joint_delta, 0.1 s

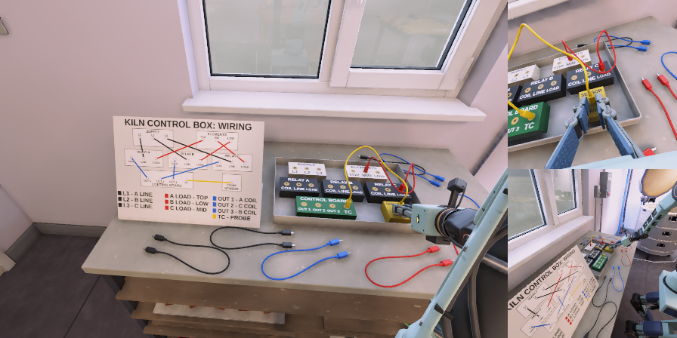R joints 28 23 -16 132 113 40 -144, 505 -234 60, 77 1 -64, 1 -100 0, 17. Torso joints 242. Base. Camera 5 142 589, 77 6 -63, 8 -100 0

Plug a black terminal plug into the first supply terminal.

R507477493516477501510500 B500500500
